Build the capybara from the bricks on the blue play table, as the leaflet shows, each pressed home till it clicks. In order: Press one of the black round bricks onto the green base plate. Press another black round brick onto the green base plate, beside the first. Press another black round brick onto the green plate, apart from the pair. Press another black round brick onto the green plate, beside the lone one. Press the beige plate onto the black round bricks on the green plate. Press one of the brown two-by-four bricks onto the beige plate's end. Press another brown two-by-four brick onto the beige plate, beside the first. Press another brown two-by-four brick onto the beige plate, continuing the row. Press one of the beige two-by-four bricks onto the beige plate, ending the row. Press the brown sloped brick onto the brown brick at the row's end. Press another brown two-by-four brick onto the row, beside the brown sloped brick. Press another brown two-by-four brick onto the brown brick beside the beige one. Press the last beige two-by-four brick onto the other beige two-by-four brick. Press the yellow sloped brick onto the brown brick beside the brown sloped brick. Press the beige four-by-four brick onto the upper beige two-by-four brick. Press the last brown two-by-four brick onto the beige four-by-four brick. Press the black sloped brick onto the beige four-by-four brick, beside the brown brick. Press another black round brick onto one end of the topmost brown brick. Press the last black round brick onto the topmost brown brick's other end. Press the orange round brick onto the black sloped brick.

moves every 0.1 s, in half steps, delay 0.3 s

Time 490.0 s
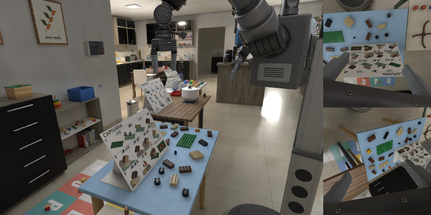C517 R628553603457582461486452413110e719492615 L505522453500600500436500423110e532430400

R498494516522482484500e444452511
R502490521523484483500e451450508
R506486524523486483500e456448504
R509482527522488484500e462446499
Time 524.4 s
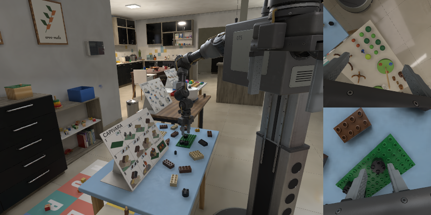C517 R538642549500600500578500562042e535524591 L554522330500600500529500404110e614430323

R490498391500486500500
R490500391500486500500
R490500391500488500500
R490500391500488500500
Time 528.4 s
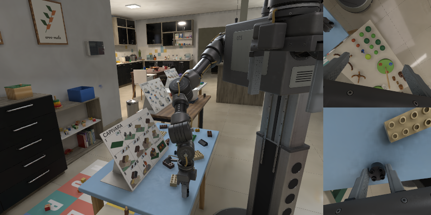C517 R524651418500600500533500594030e523546468 L554522330500600500529500404110e614430323

R500452504
R503440523
R507436547
R512438573502500499500
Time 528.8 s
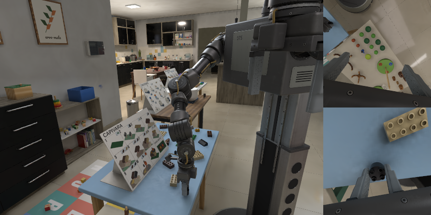C517 R524646418500600499533501594030e520544470 L554522330500600500529500404110e614430323

R515444591e446474578
R516452604502502499500e452476586
R518462608e458472584
R518478612e463472581
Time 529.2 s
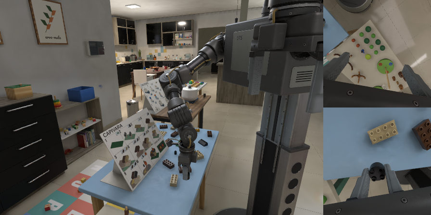C517 R526633432499600500533501594030e509538484 L554522330500600500529500404110e614430323

R519494616502502499500e472486586
R521510615e486504593
R519518616e494512603
R519524614e506522611
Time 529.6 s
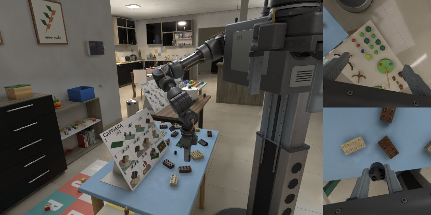C517 R530628455499600500534500594030e501533502 L554522330500600500529500404110e614430323

R518524612499502498500e516524617
R520520611
R519514614500502500500
R518510612
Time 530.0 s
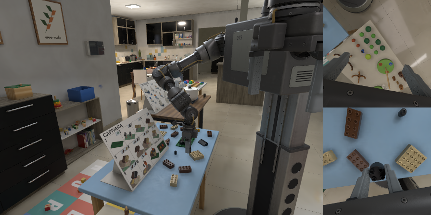C517 R534631476500600500535500594030e501536519 L554522330500600500529500404110e614430323

R520506611
R519506616500502500500
R519508616e556472626
R519512614500502500500
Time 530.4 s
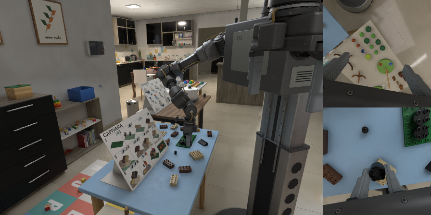C517 R538634503500600500536500593030e509537551 L554522330500600500529500404110e614430323

R518512612
R518510612
R516508608498502501500
R515510596
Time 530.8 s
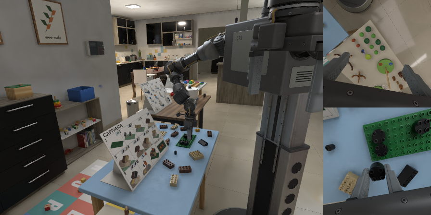C517 R542636524500600501537500593030e519532571 L554522330500600500529500404110e614431323

R513512575
R506522545
R502528519
R502522504
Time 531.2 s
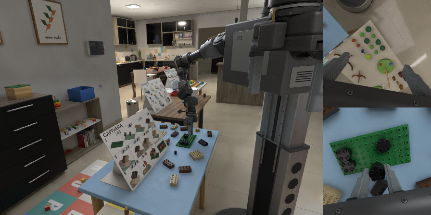C517 R546639547500600500538500592030e537523593 L554522330500600500529500404110e614431323

hold
hold
hold
R498510501e492506491
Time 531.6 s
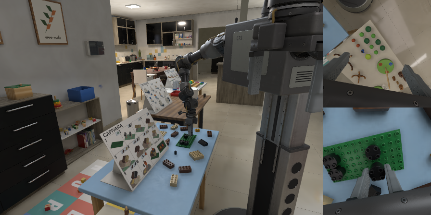C517 R547643550500600500538500592030e538525592 L554522330500600500529500404110e614430323

R496520500
R495524498
R498522501
R498516501
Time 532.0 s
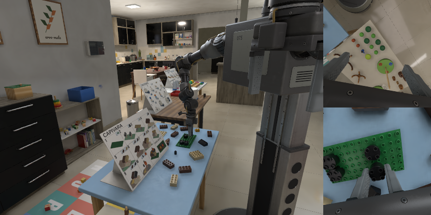C517 R547644550500600500538500592030e537525592 L554522330500600500529500404110e614430323

R501512502
R502508499
R500510500
R500514500
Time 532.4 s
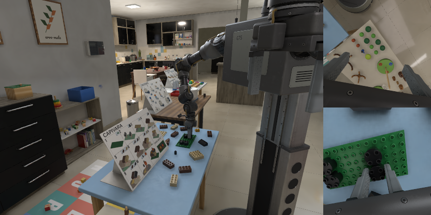C517 R546649550500600500538500592030e536528589 L554522330500600500529500404110e614430323

R500514500
R500512500
hold
R500508500
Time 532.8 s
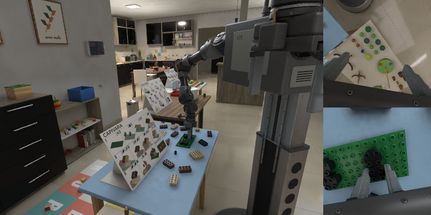C517 R546650550500600500538500592030e536529589 L554522329500600500529500404110e614430323

R500504500
R500502500
hold
hold
R500500500
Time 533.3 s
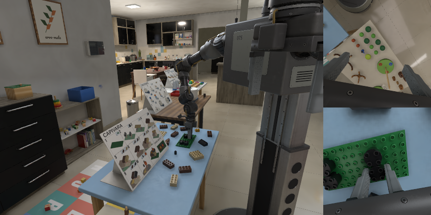C517 R546650550500600500538500592030e536529589 L554522330500600500529500404110e614430323

hold
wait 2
R500500500500500500512
hold
hold
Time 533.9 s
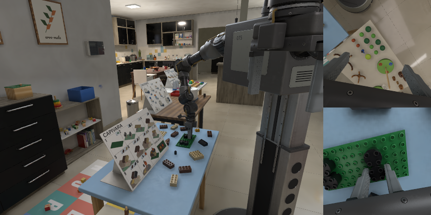C517 R546650550500600500538500592030e536529589 L554522330500600500529500404110e614430323

hold
R500498500
R500482500
R498460501
R486454504500510500500
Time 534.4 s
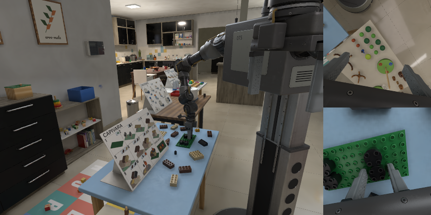C517 R546650550500600500538500592042e536529589 L554522330500600500529500404110e614430323

R473464509500524500540
R452478516500540500540
R435488521500554500537
R423494524500562500500
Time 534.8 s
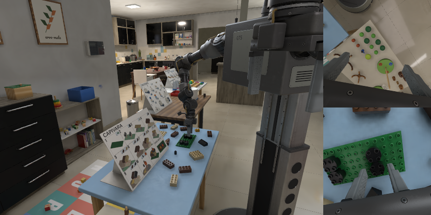C517 R544642550499600500543500590042e538522593 L554522330500600500529500404110e614430323

R421498523500564500500
R421498523499564498500
R423496524499564498500
R423496524500562500500e483494490
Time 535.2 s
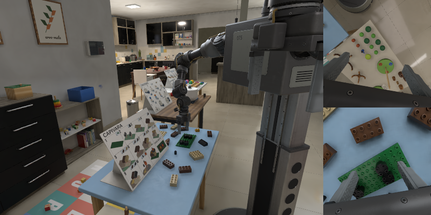C517 R530640555499600500575501567083e537519593 L554522330500600500529500404110e614430323

R423496524500564500500e478498485
R422498525502564499500
R423498524502564499500
R429496522501558502500
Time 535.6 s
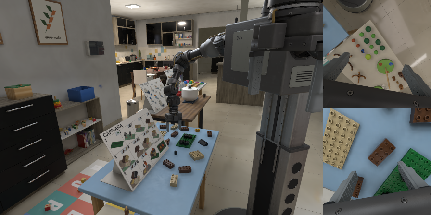C517 R516639560500600499595500531083e534519592 L554522330500600500529500404110e614430323

R437492521501552502500
R454500515500538500500
R471510508500524500500
R486512504
